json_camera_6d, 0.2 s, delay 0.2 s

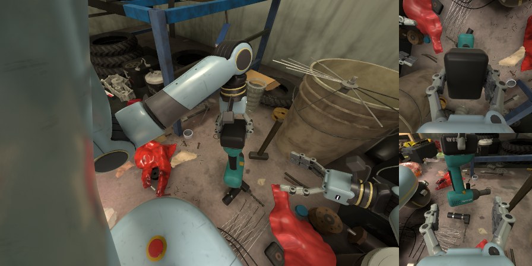R 273 119 441, -75 -17 64, 60 -60 54, 103. L 113 5 457, 17 76 63, -93 -9 36, 75. Head 52 50. Camera 683, 0 -65 -76
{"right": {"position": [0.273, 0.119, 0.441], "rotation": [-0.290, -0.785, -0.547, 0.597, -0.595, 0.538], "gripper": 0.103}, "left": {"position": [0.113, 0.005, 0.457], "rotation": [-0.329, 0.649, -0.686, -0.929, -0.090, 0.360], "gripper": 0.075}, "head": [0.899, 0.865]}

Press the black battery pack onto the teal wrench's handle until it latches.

{"right": {"position": [0.272, 0.118, 0.441], "rotation": [-0.290, -0.785, -0.548, 0.597, -0.596, 0.537], "gripper": 0.103}, "left": {"position": [0.094, -0.006, 0.471], "rotation": [-0.722, 0.536, -0.438, -0.677, -0.415, 0.608], "gripper": 0.065}, "head": [0.900, 0.865]}
